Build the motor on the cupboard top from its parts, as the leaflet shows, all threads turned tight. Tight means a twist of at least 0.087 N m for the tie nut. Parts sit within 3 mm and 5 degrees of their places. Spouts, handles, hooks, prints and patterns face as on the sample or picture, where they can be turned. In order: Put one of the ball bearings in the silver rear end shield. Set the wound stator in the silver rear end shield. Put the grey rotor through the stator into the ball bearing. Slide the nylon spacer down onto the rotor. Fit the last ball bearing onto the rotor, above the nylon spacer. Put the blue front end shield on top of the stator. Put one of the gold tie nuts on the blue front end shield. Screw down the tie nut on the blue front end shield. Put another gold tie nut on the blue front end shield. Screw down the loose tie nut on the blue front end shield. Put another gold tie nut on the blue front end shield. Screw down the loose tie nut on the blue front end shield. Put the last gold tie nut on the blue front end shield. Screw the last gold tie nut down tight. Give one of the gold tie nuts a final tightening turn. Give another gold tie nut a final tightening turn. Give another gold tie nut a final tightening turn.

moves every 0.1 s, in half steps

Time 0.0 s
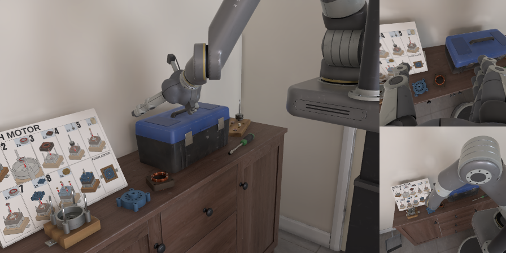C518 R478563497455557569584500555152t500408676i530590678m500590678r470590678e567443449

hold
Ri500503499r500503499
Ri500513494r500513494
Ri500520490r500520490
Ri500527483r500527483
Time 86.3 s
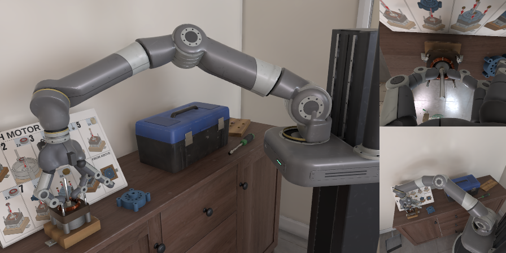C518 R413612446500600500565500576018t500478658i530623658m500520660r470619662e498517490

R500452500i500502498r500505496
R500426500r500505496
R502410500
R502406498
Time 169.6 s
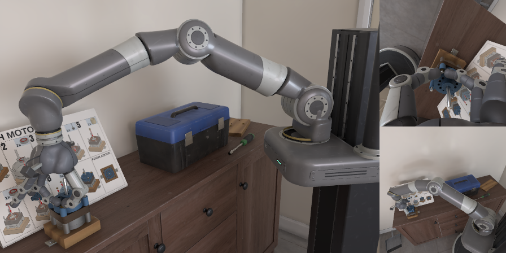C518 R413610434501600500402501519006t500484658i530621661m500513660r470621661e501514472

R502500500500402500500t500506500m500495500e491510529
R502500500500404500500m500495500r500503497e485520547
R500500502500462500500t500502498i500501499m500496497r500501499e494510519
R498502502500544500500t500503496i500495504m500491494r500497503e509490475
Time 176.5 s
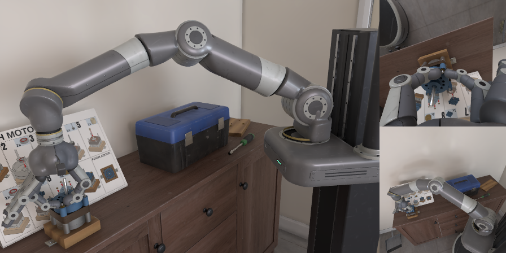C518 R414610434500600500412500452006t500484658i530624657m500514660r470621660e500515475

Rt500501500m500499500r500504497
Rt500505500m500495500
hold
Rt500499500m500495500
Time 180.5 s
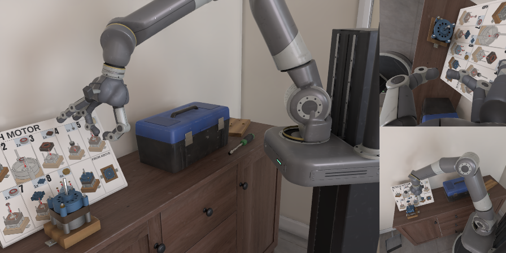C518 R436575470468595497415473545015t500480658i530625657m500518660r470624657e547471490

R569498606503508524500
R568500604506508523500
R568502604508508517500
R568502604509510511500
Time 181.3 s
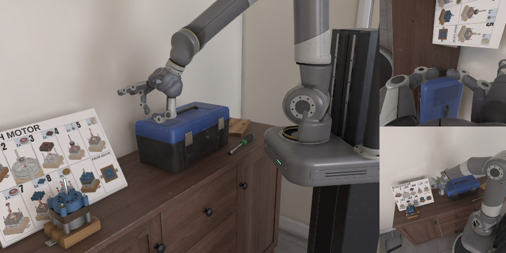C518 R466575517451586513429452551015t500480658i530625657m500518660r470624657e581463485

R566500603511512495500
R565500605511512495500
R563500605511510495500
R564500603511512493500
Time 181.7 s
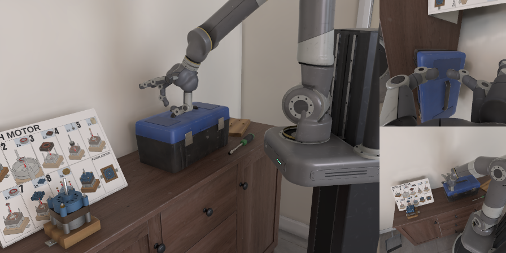C518 R481575541455586523432450553015t500480658i530625657m500518660r470624657e585463484

R564500603511512491500
R565500605509512491500
R563500605509512493500
R563500605509512493500
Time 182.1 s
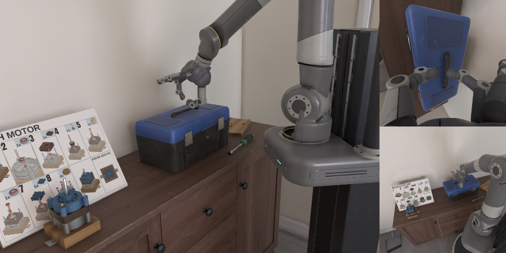C518 R495575564462587532434450556015t500480658i530625657m500518660r470624657e585463486

R563500605509512491500
R563500605507512491500
R565502605505510490500
R565504605501510488500
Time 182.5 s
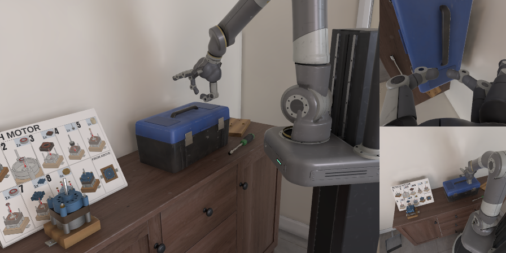C518 R510575588470587539435452559015t500480658i530625657m500518660r470624657e580463492

R561506605495510485500
R561512607488510483500e458518574
R563518607482510482500e456526590
R563526607478508484500
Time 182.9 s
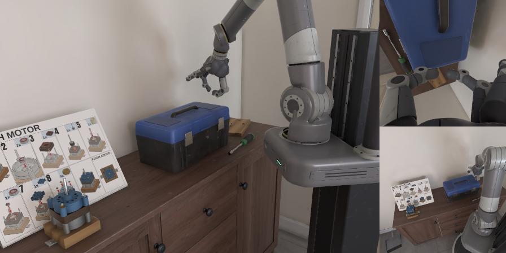C518 R525578611484593532435466568015t500480658i530625657m500518660r470624657e570467509

R558536603475506485500
R556548598475508487500
R553558592477506490500
R548570581479506492500e488576615
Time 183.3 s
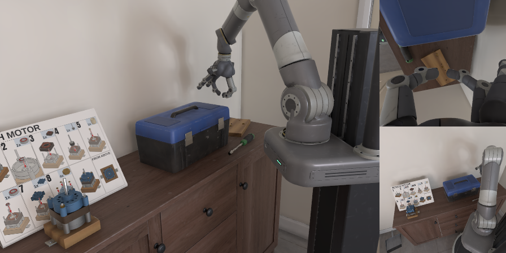C518 R537588633495599513436487575015t500480658i530625657m500518660r470624657e562480535

R543586573481506492500e497584610
R539596566486504495500e498588596
R536598560492504497500e500584580
R531588549496504500500
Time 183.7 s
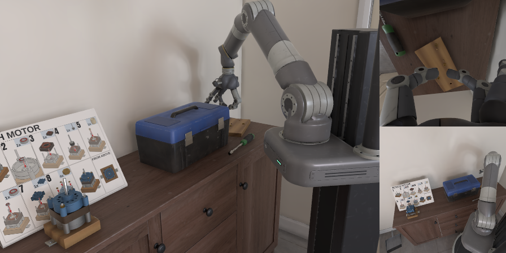C518 R547609648500600500438500579015t500480658i530625657m500518660r470624657e561500558

R524574539
R515558526504502500500
R507544513
R501528506
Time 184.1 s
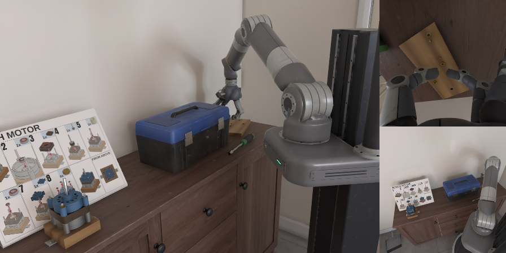C518 R551623654500600499440500580015t500480658i530625657m500518660r470624657e562511566

R500512502
hold
hold
hold
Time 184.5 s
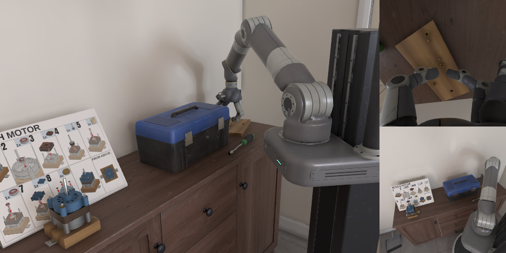C518 R551625654500600500440500580015t500480658i530625657m500518660r470624657e562511566

hold
R498518498500496500500
R496536496498492500500
R498536498498494500500
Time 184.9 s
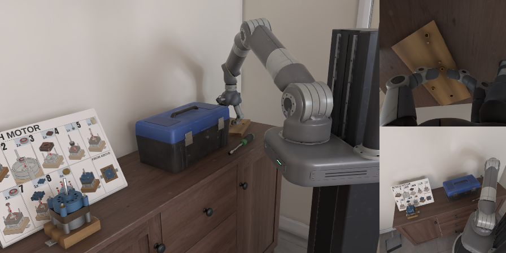C518 R550630654500600499437501578015t500480658i530625657m500518660r470624657e562513567

R500524500
R500510500
hold
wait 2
Rt500505500m500495500
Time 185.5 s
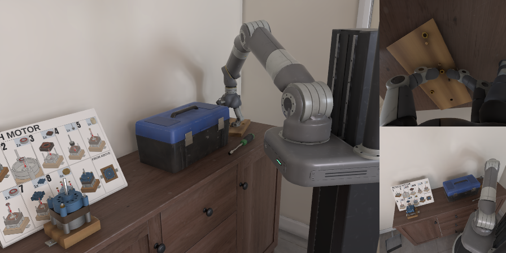C518 R550632654500600499437500577015t500480658i530625657m500518660r470624657e562515568

hold
Rt500505500m500495500
Rt500504500m500495500
Rt500503500m500495500
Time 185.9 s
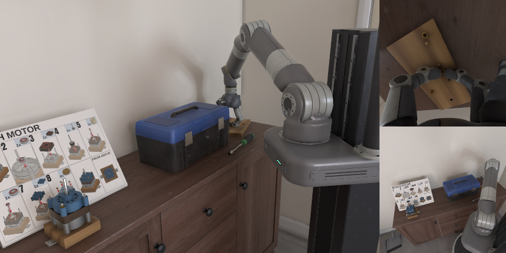C518 R550632654500600499437500577005t500485658i530625657m500513660r470624657e562515568

Rt500501500m500498500
Rt500500499i500499501m500497498r500499501
Rt500501498i500495505m500495497r500494505
R500498498i500493506m500496497r500493506
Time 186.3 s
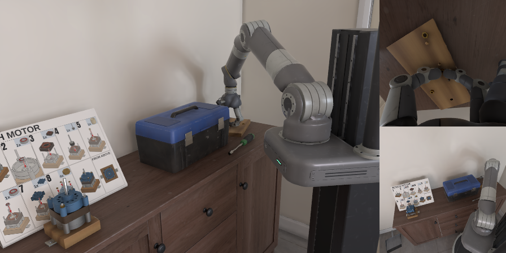C518 R550632654500600499437500577003t500485658i530624658m500511660r470623659e562515568

R500490498t500503499i500493506m500495498r500492506
R500482500i500493505r500492506
R500480500t500505498i500492506m500494497r500492506
R500470500i500492506m500493496r500492505
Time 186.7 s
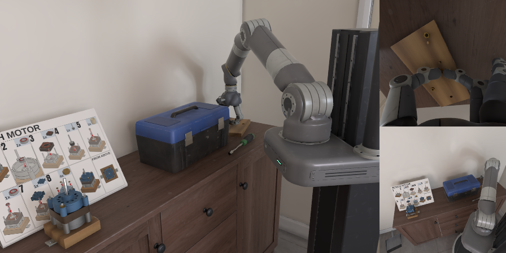C518 R550629654500600500437500577003t500485658i530614665m500511660r470613666e562513567

R500452500t500506497i500492505r500492505
R500452500i500493505r500492505
R500476500i500494504r500492505
Rt500505497i500495503r500492504
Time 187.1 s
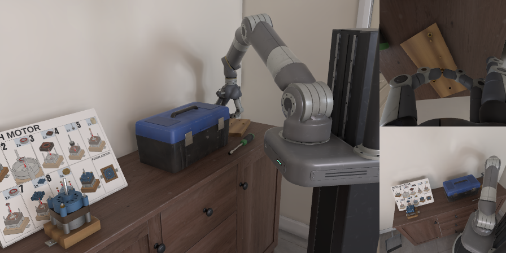C518 R550620654500600500437500577003t500485658i530606672m500511660r470603673e562510565

R500502500i500499500m500492496
Ri500499500r500496502
R498490496500498500500i500498501r500497501
R493474489500496500500i500496502r500497501
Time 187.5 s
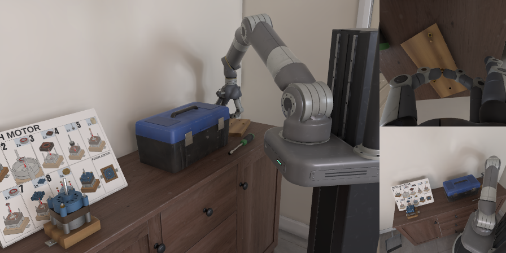C518 R550620653500600499436500577003t500485658i530603673m500511660r470597676e562509565

R484448478502492500500
R475424465502486500500
R469408454504480500500i500497501
R465400448508474501500
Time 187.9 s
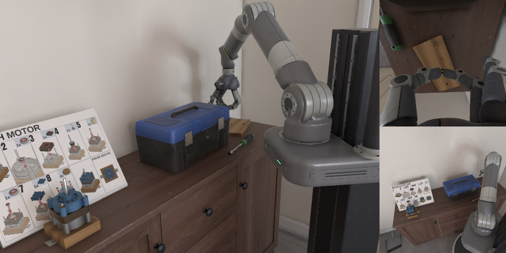C518 R545605646499600502429498570003t500485658i530599675m500511660r470594676e562497555

R460398442514472503500i500497501
R456402435520470504500i500497501
R453416429526470505500
R450432422525470507500
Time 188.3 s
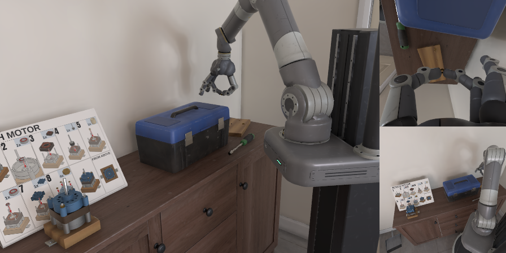C518 R535583633494598517415486550003t500485658i530595676m500511660r470594676e565478533

R448446418525470507500
R446456418526468505500
R442466416524466504500
R441474413522466504500
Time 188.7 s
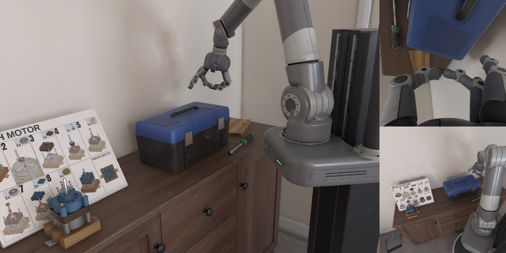C518 R523573614483593534406474524003t500485658i530595676m500511660r470594676e572467510

R439482409520464504500
R436486405518464502500
R434490405512462499500
R432496404507458495500
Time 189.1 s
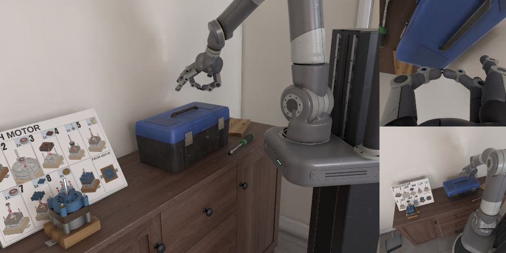C518 R508569593471587540404472492003t500485658i530595676m500511660r470594676e579464494

R432500404505458494500
R434500405505460494500
R434500405505460494500
R433500409505458494500
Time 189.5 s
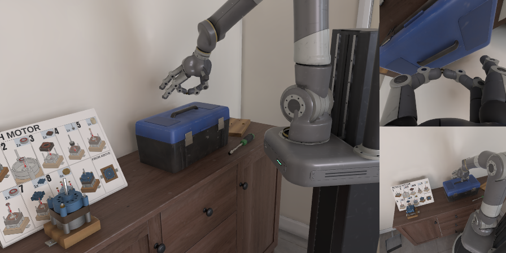C518 R493569572464587534410478461003t500485658i530595676m500511660r470594676e581463488

R435500409505458494500
R433500409507458495500
R433500409506458497500
R435500409506458497500
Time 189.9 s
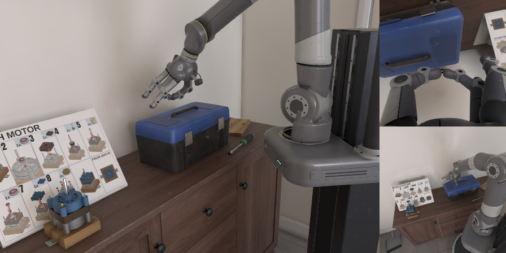C518 R478570551458587526427485434003t500485658i530595676m500511660r470594676e581463486

R435498409506458497500
R433498409506460497500
R433502407506460499500
R432502404508458499500
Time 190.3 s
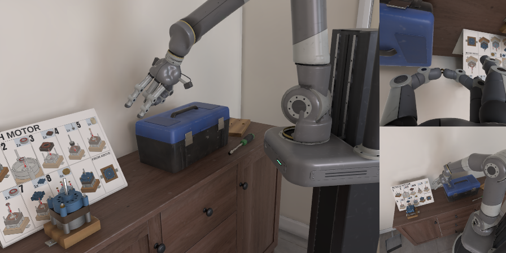C518 R463570530454587517451491413003t500485658i530595676m500511660r470594676e577464487

R432504404508458497500
R430508404507458495500
R430512404505460490500
R433514407504462484500e428518533
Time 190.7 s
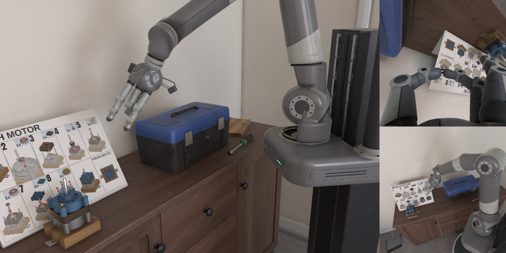C518 R448571508455589507481498402003t500485658i530595676m500511660r470594676e566465492

R435518411504464480500e416524535
R434520417504466478500
R434524415502468476500
R436526415503468474500
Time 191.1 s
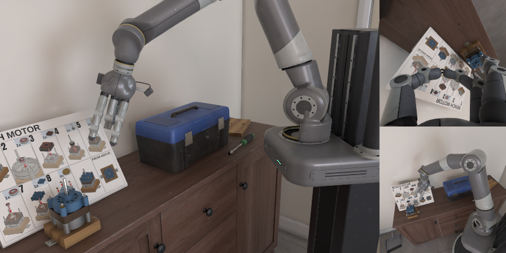C518 R433576488470595500508503400003t500485658i530595676m500511660r470594676e545472498

R436528415505468474500
R434532415505470474500
R436534415502472476500
R442534422502476480500
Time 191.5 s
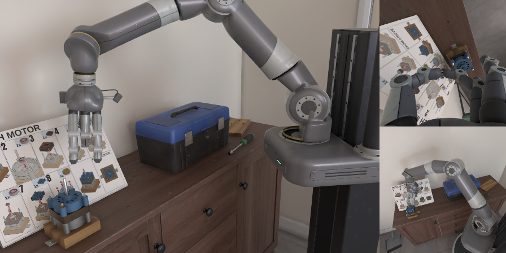C518 R419583469491600498532501405003t500485658i530595676m500511660r470594676e519490495

R445530426503478486500
R446532424503480492500
R444538424500480496500
R451542433500482498500
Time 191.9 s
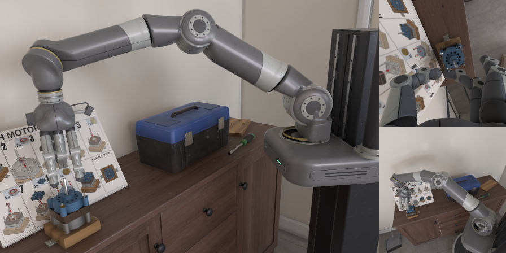C518 R408591452500600499547499412003t500485658i530595676m500511660r470594676e501510482

R461546448500486500500
R475544467500492502500
R487542487500496502500
R496528498
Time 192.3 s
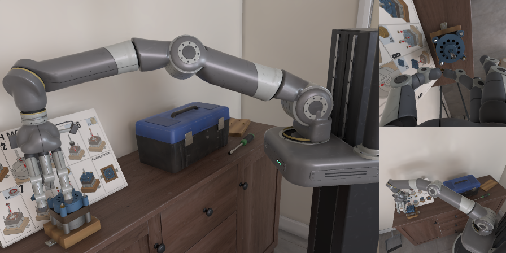C518 R402600444501600500554499416003t500485658i530595676m500511660r470594676e495524474

R500512502
hold
R500498500
hold
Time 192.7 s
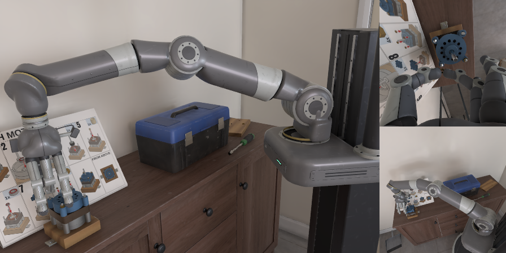C518 R402603444500600499554499416003t500485658i530595676m500511660r470594676e495524475

R500504500
R500512502
R500518502m500493497
R500520500
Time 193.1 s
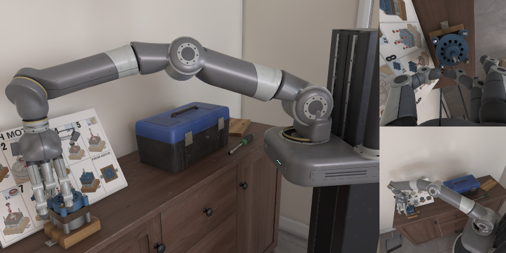C518 R402606444500600499554499416003t500485658i530595676m500511660r470594676e495525475

R502514500
hold
hold
R500500500
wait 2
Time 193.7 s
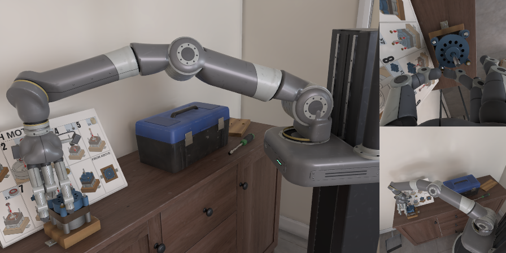C518 R402607444500600499554499416003t500485658i530595676m500511661r470594676e495525475

R498500502
hold
hold
hold
R500502500
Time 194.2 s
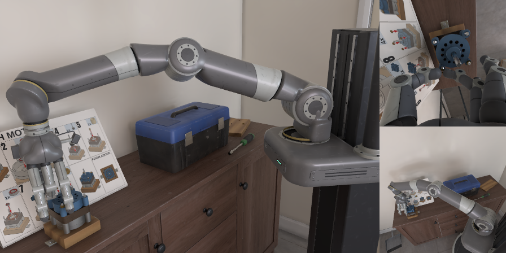C518 R402607444500600499554499416003t500485658i530595676m500511661r470594676e495525475

R500506500
R500508500
R502506500
hold
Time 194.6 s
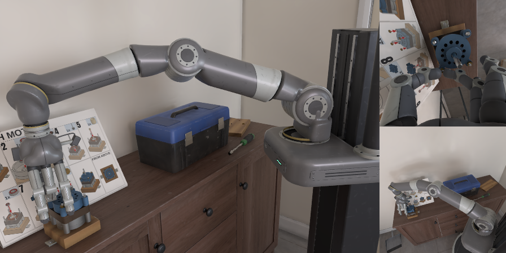C518 R402608444500600499554499416002t500485658i530595676m500511661r470594676e495525475

hold
R500500500500542498500e502502478
R500500500500584498500
R500500500502598500500
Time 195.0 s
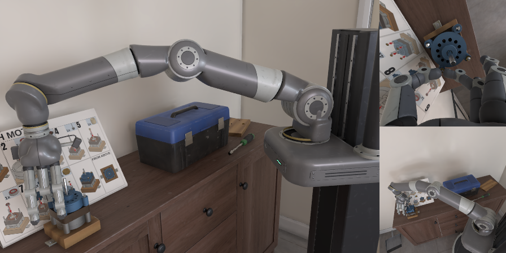C518 R401608444501600499525499403002t500485658i530595676m500511661r470594676e495525472

R500500502500598500500
R500500502500596500500
R500500502500596500500
R500500502500578500500t500503498m500496498
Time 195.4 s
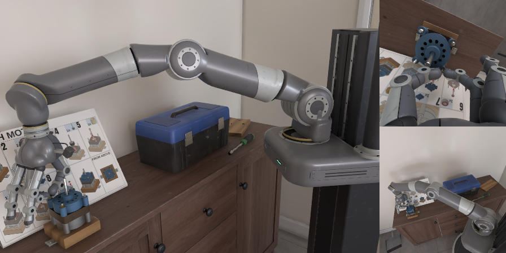C518 R401609444500600499452500412002t500485658i530595676m500511661r470594676e496525470

R500500502500540500500t500501500m500499500
R500500500500512500500t500498500m500501500
Rt500497500m500503500
Rt500495500m500504500
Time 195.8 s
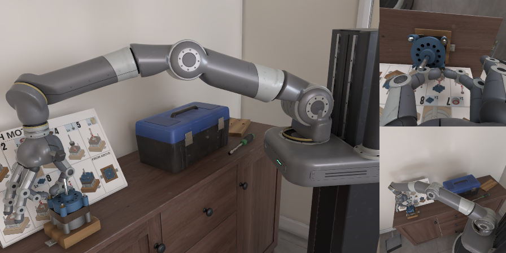C518 R401609445500600499436500423005t500484658i530595676m500512661r470594676e496525470

Rt500498500i500510495m500505500r500510495
Ri500519489m500503500r500517491
R502500500500480500500i500520488r500517490
R502500500500440500500i500518488m500500499r500516489
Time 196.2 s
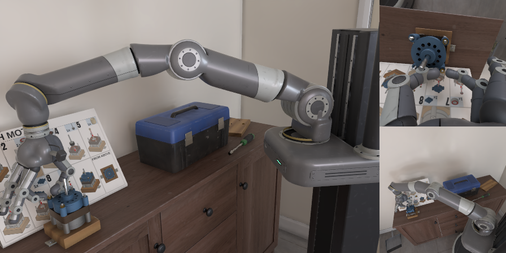C518 R401609444500600499441500419011t500482658i530611667m500516661r470609669e496525470

R500498502500412500500i500512491r500513491
R500498502500404500500i500508494r500511492
R502500500500402500500t500504500i500505496m500496500r500507495
R502500498500398500500t500505500m500495500e495508530
